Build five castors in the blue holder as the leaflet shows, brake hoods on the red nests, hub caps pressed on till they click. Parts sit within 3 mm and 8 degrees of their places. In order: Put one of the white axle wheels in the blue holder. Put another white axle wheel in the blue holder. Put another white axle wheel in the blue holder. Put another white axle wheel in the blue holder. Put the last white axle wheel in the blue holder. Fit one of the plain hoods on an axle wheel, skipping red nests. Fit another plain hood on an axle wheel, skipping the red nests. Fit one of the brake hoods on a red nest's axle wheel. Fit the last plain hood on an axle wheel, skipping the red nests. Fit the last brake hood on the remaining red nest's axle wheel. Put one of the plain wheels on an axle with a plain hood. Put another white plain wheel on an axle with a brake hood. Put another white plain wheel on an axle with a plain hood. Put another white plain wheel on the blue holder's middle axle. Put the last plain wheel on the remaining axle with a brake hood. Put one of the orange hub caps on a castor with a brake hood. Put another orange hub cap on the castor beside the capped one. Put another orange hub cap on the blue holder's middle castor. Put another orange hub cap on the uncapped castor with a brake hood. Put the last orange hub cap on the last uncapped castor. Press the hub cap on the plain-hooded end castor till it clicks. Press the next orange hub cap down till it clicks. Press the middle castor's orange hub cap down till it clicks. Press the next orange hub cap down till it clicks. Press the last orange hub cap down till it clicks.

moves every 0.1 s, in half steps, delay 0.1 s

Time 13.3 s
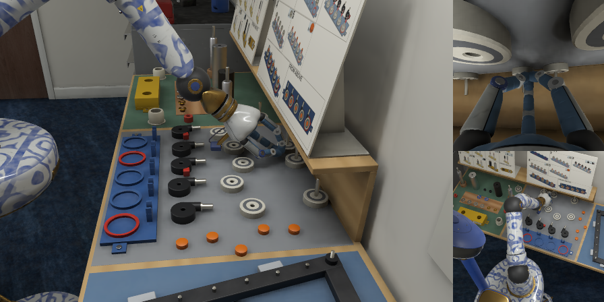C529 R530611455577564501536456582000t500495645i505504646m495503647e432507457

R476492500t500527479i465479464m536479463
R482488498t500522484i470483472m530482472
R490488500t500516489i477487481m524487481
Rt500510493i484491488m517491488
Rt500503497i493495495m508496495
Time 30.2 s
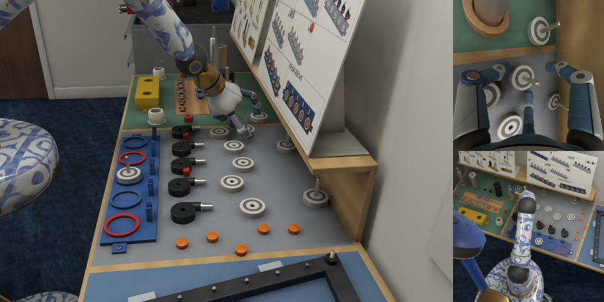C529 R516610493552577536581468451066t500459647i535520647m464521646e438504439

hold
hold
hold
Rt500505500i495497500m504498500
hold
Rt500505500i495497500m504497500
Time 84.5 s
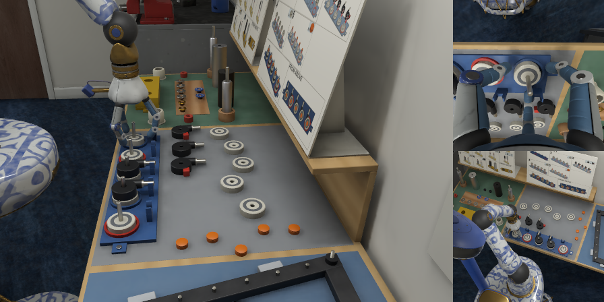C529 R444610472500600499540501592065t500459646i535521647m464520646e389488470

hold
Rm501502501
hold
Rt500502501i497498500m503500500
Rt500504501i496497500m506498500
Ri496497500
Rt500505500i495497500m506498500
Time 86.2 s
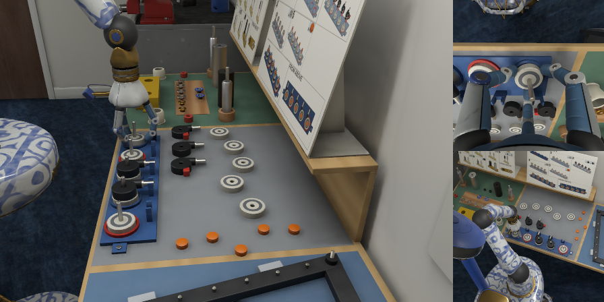C529 R444611472500600500540500592046t500471646i527515647m471515647e390488470

Ri492496497
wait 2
Rt500502499i496498499m505498499
Rt500499500i500500501m500499500
Ri501500500m499500500
Rt500499500i502501500m498501500
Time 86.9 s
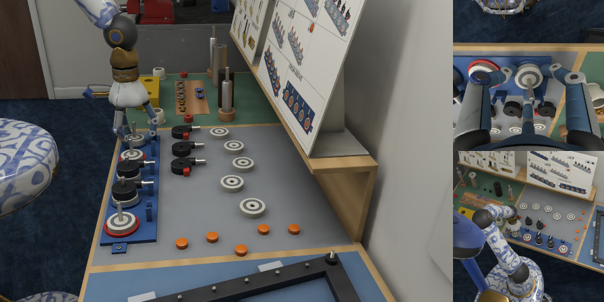C529 R444611472500600500540500592047t500470647i527516647m470515647e390488470

Rt500498500i503501500m498502500
Rt500497500i503502500m497502500
Rt500493500i505503500m495504500
Rm496505499
Rm497505499
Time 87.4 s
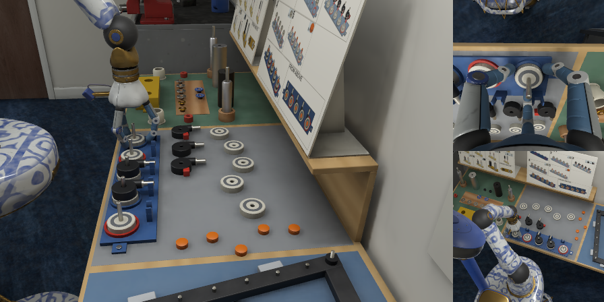C529 R444611472500600500540500592059t500463647i532519647m465518647e390488470

Ri501500500
hold
Rm500503500
R500488500m501503500
R500472500
R501458502m502502500
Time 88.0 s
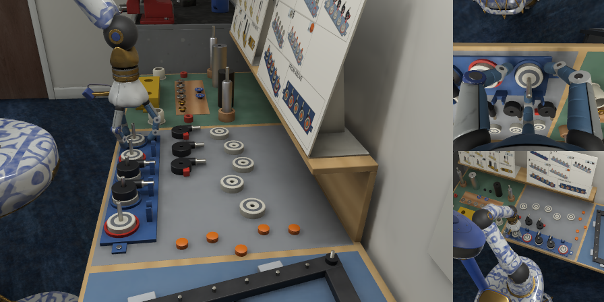C529 R444609472500600500540500592062t500462647i533519647m464521646e388487469

R506450501m502501500
R517450503m502499500
R534454504500498500500m502497500e504490485
R543470507
R541490511501496502500m501498500
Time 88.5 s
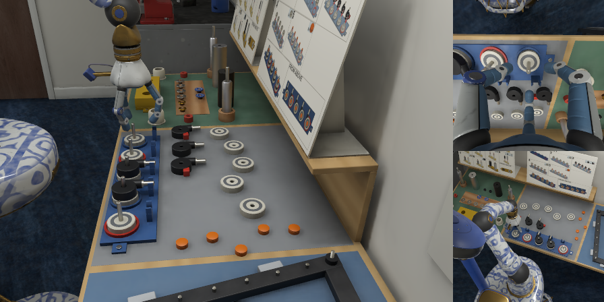C529 R451597473500600500539500592060t500462647i533519647m467520646e387484466

R546510522
R561526536500498500500
R572534545
R574536549
R562530542502498499500
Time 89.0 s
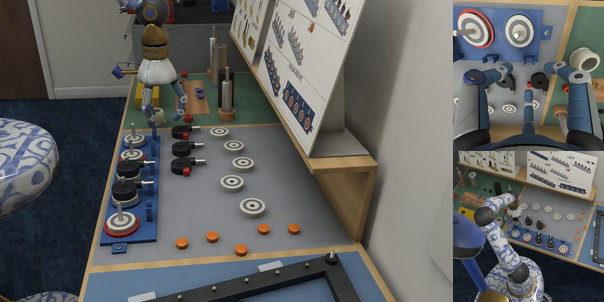C529 R465602481499600499537501593060t500462647i533519647m467519646e399496475

R543522531
R524512518
R510504508
hold
hold
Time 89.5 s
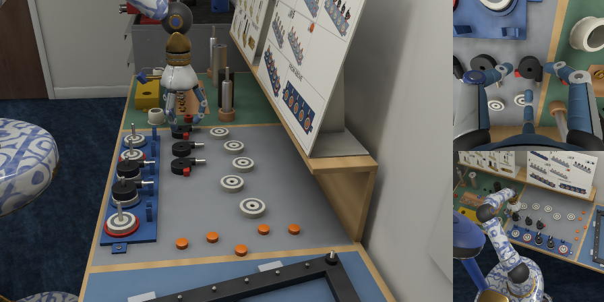C529 R473606487499600500536500593060t500462647i533519647m467519646e404502478

hold
R497510502499502498500t500502500i497499500m501499500
R494520502499506498500t500505499i493496498m506496499
R494526502t500502500i498499500m501499500
R497528502m501499500
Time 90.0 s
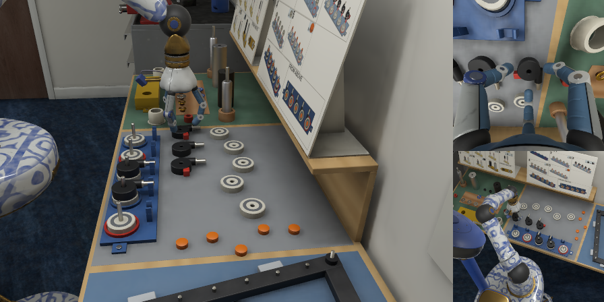C529 R472609487500600500539500592053t500465646i529517646m470518646e404503479

R500526500500502500500
R500520500i501501500
R499512498
hold
hold
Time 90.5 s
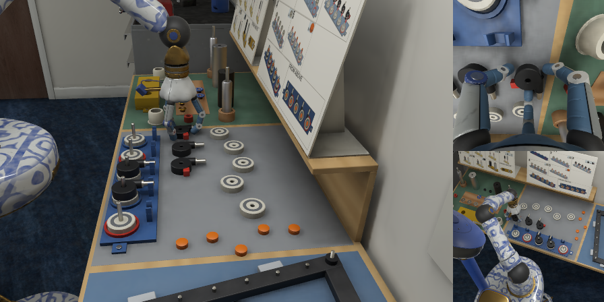C529 R472614488500600499540500592054t500465647i530518647m470517646e405506480

hold
Rt500505500i496497500m504498500
hold
Rt500505500i496497500m504498500
Rt500505500i496498500m504498500
Rt500505500i496498500m504498500
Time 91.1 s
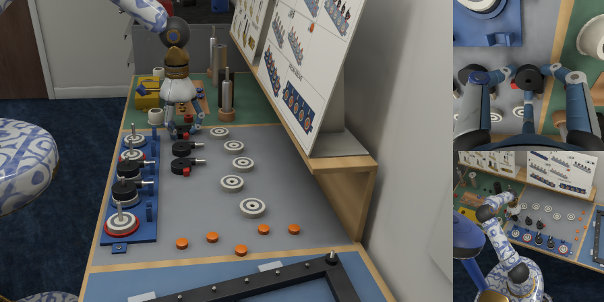C529 R472614488500600500540500592045t500470647i526515647m473516646e405506480

Rt500501500i498499500m499500500
Rt500506497i492495497m507495497
Rt500512495i484491493m515491493
Rt500517493i479488490m521488490
hold
R499490498
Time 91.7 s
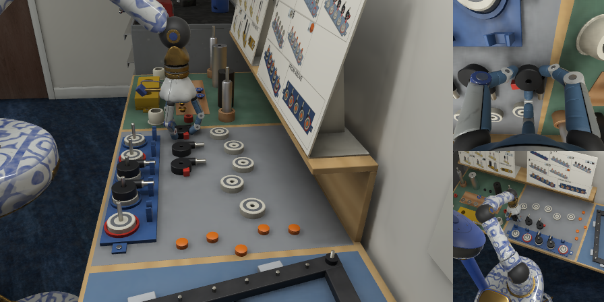C529 R472614488500600500540500592040t500472646i524514646m475515646e405506480

R497476495
R488462479
R475452456500502500500
R462446441500504500500
R453444430500506500500e462434451
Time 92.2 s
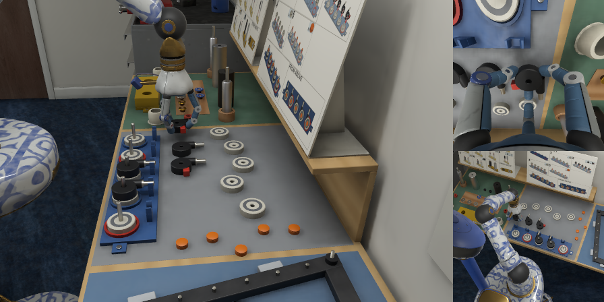C529 R468605481501600500541500591040t500473646i524514646m475515646e399496475

R444450424500508500500
R436458420499512503500
R436472420499512503500
R440488422498508501500
R451500434
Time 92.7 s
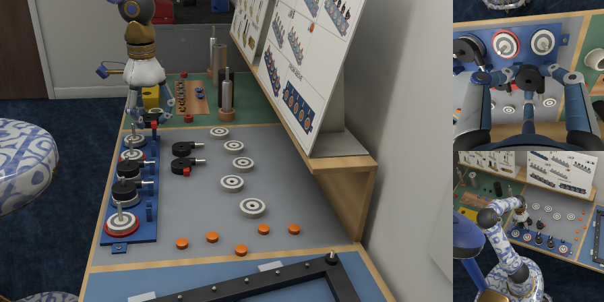C529 R453595461501600501548498588040t500473646i524514646m475515646e388480460

R466508453
R482508474
R492504488
hold
R500500500
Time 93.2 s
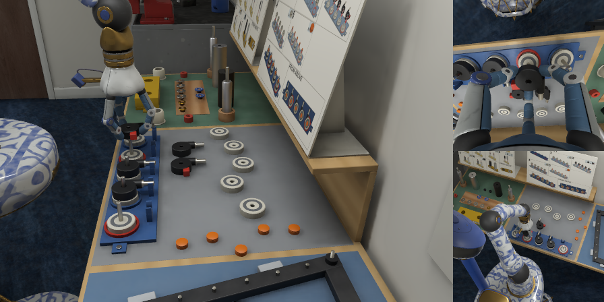C529 R447596452501600501549499587040t500473646i524514646m475515646e387478456

hold
R500504500498502501500
R500510500498506501500
R502516499
R502522499m518488492
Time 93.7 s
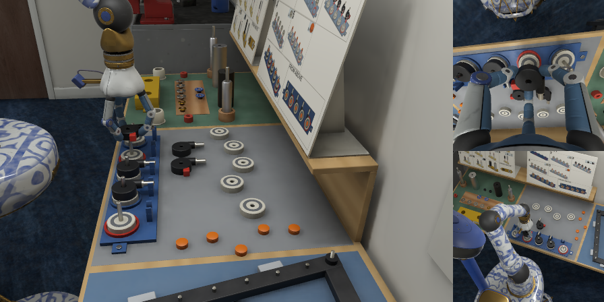C529 R447598452500600499551501586040t500473646i524514646m475515646e388480458

R499530498
R500540500
R500540500
R500532500
R499520498
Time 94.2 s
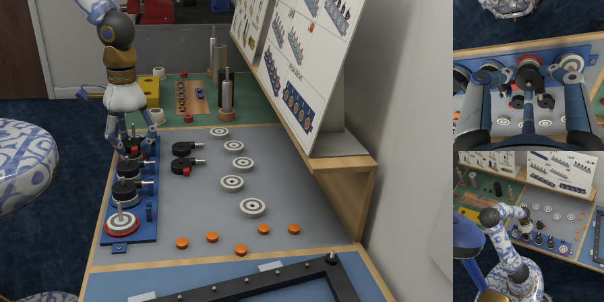C529 R447607452500600499551501586040t500472646i524514646m475514646e395484462

R500508500
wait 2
Rt500512496i484492493m514491494
Rt500504499i494497499m505497499
Rt500499500i501500500m499500500
Rt500499500i501501500m499501500
Rt500498500i501501500m499501500
Rt500498500i502501500m498501500
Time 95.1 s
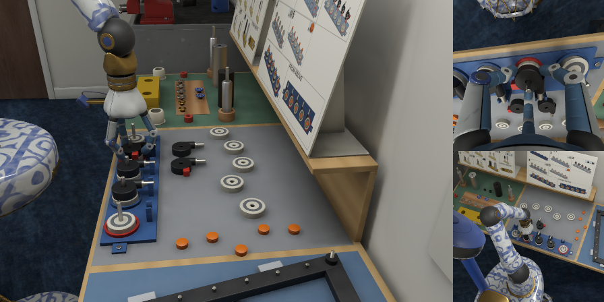C529 R447609452500600500551500586044t500470646i526515646m473515646e395484463

Rt500495500i504502500m496502500
Ri504502500m496502500
Ri503502500m498501500
hold
Rt500499500i501501500
hold
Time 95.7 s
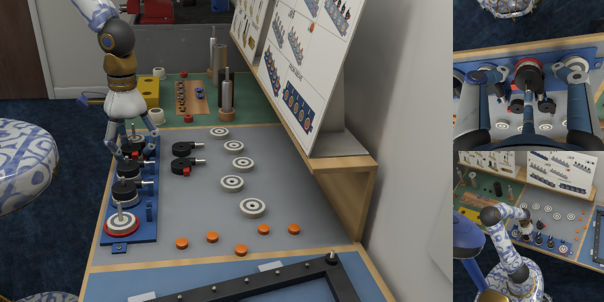C529 R447609452500600500551500586054t500465646i530518646m470517646e395484463

R500496500
R500484500
R503472501
R513470501
R528474503
R552480506
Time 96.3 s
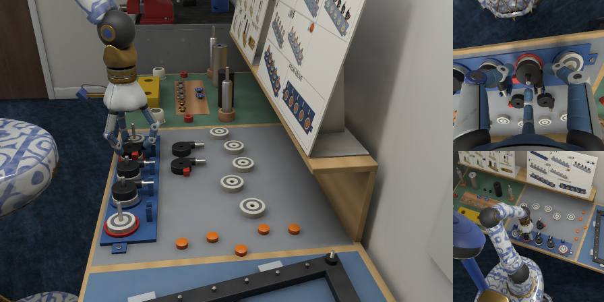C529 R450603452500600500551500586055t500465646i531518647m470517646e393483461

R569486509e538520510
R569490509e540522509
R558494507
R545502516502498499500
R537510526
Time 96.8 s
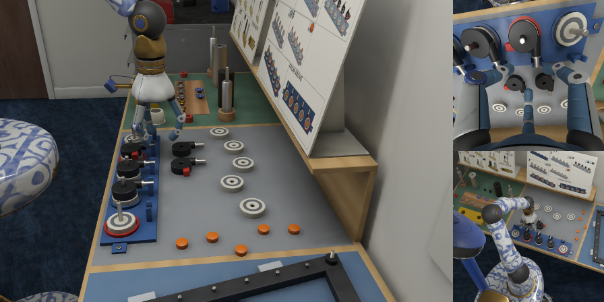C529 R464601455500600499551501586055t500465646i531518647m470517646e402489465

R538518535502498499500
R541524540502498499500
R537522533
R524516525500498500500
R512508511
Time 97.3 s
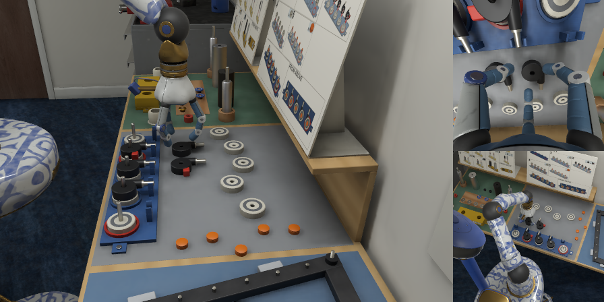C529 R474606464499600500549500587055t500465646i531518647m470517646e409497471

hold
R500500500
hold
R500502500
R497514499
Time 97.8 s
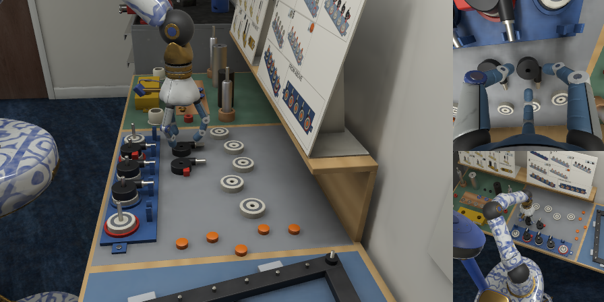C529 R475606465499600500549500587055t500465646i531518647m470517646e409498471

R496530498501500497500
R498536497
R499532498
R500518500
R500506500
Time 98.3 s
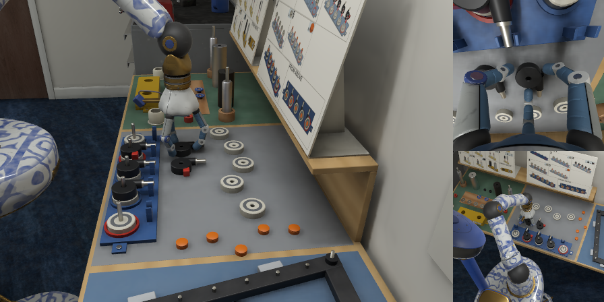C529 R475614464501600500549500587055t500465646i531518647m470517646e411501472

hold
hold
Rt500505500i496497500m503498500
hold
Rm503498500
Rt500505500i496498500m503498500
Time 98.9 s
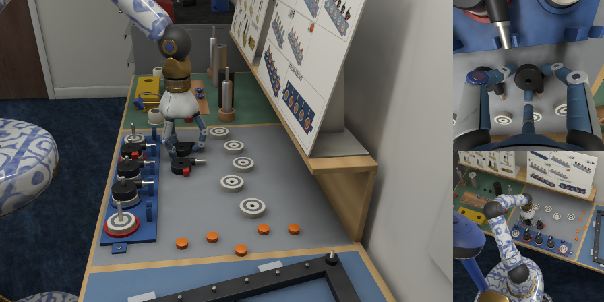C529 R475614464501600500549500587047t500469646i528516646m472516646e411501472

Ri496498500m503498500
Rt500502500i496498500m503498500
Rt500503499i496497498m504498499
Rt500509497i488493495m512494496
Rt500516494i481489491m519489492
Rt500517493i480489490m520489491
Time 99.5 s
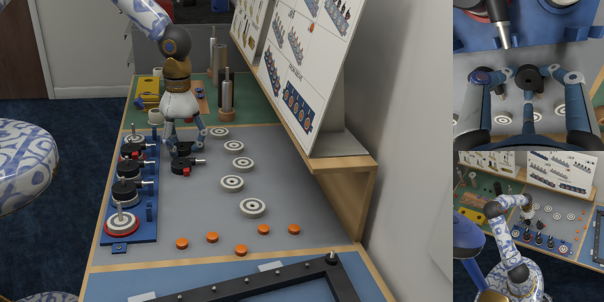C529 R475614464501600500549500587040t500472646i524514646m475515646e411501472

R497490499
R496474501t500515494
R481454503m519488491
R461434510
R437430514
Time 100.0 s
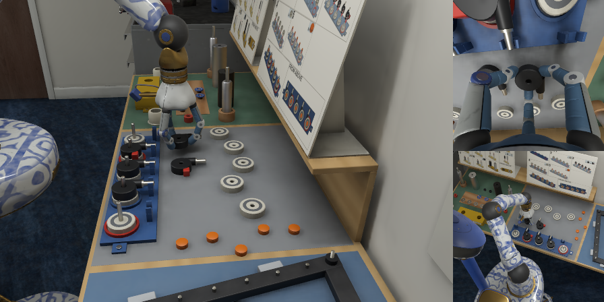C529 R470605465501600500549499587040t500473646i524514646m475515646e404494470

R421438519
R412456523e420450475
R408476528e427460475
R420494525
R445504518
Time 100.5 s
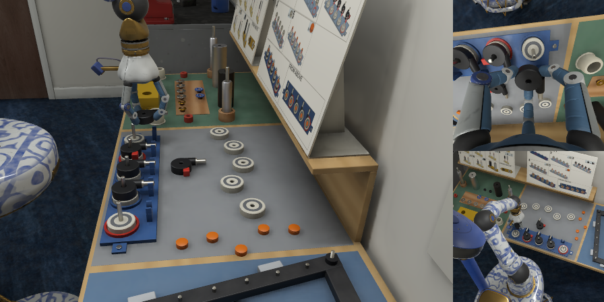C529 R448595471501600500549499587040t500473646i524514646m475515646e384482464

R468506510
R488504503
R498502501499500503500
R500500500
hold
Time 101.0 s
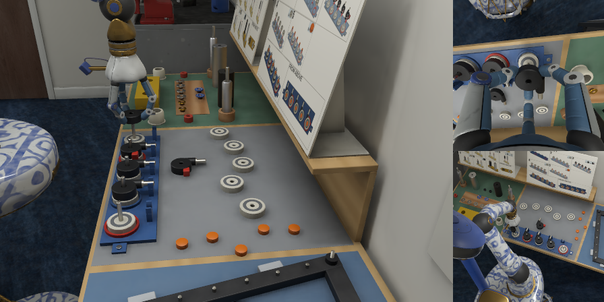C529 R444596472500600500549500587040t500473646i524514646m475515646e382482464

R499502498500502500500
R502510499500504500500
R502516499500506500500
R500522500
R499530498
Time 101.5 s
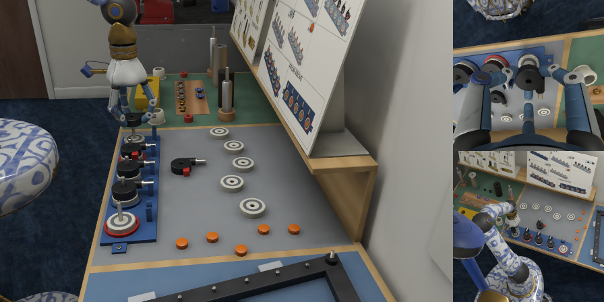C529 R444600472500600500551500586040t500473646i524514646m475515646e384484466

R502538499
R500540500
R500532500
R500520500
R500508500
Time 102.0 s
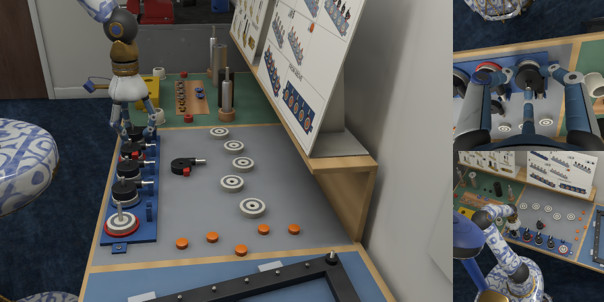C529 R444608472500600500552501586040t500473646i524514646m475515646e388488470

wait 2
Rt500511496i485492494m514491494
Rt500504499i495497499m505497499
Rt500499500i501500500m499500500
Rt500499500i501501500m499501500
Rt500498500i501501500m499501500
Rt500498500i502501500m499501500
Rt500495500i504502500m496502500
Ri504502500m496502500
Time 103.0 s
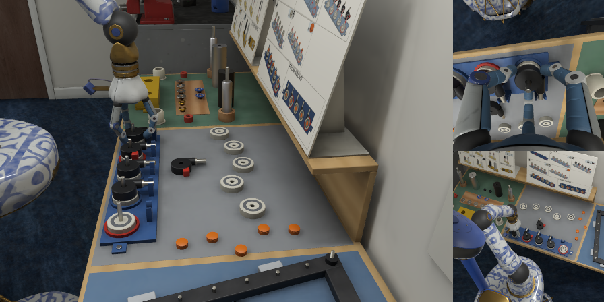C529 R444609472500600500552500586050t500467646i528516646m471517646e388488470

Rt500496500i503502500
Rm499501500
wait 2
R500496500
R500484500
R503470501
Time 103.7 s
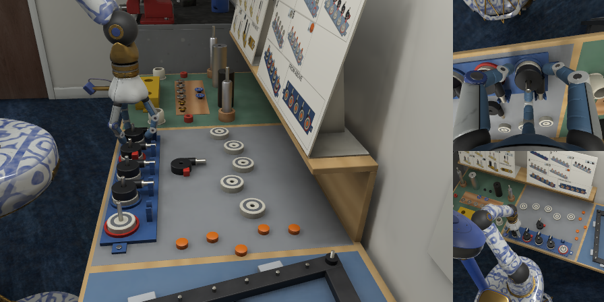C529 R444608472500600500551500586055t500465646i530518646m469518646e387487470

R516468502
R533472499500498500500
R558480497
R577486489500498500500
R577496472
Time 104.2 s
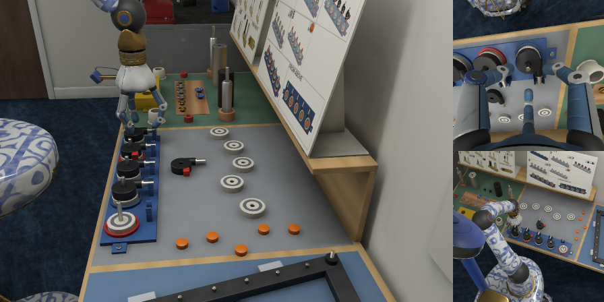C529 R453601472500600500551500586055t500465646i530518646m469518646e392488470

R571500452
R559506431
R551514415e560508471
R544520412500498500500
R538520416
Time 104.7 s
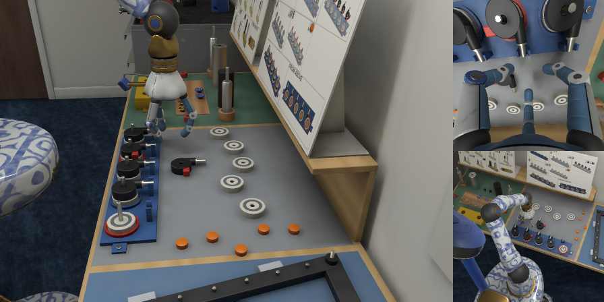C529 R471603456500600500550500587055t500465646i530518646m469518646e408492465

R526516439499498498500
R519510460
R508506480
R503502493
hold
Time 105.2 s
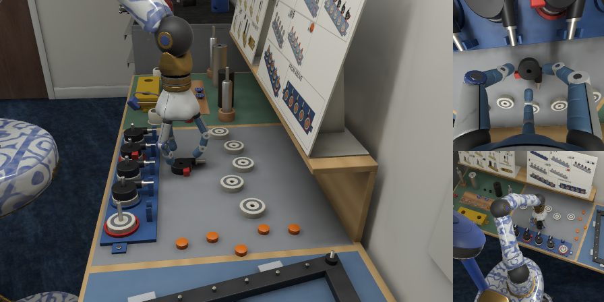C529 R476606444500600500549500587055t500465646i530518646m469518646e414494462

hold
R499516503500502500500
R501532504500504500500
R502538503
R501534502
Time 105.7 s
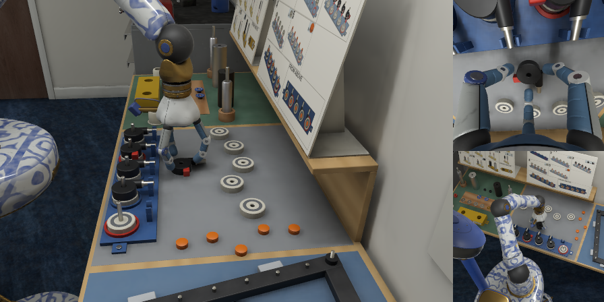C529 R476611445500600500551500586055t500465646i530518646m469518646e417497464

R498520501
hold
hold
hold
Rt500505500i496498500m504498500
hold
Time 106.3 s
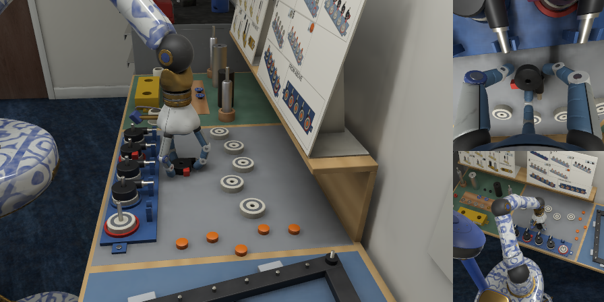C529 R476614445500600500551500586053t500465646i530517646m470518646e418498464

Ri496498500m503498500
Rt500505500i496498500m503498500
Ri496498500m503498500
Rt500505500i496498500m503498500
Rt500503499i497498499m503498499
Rt500509497i489493496m511493496
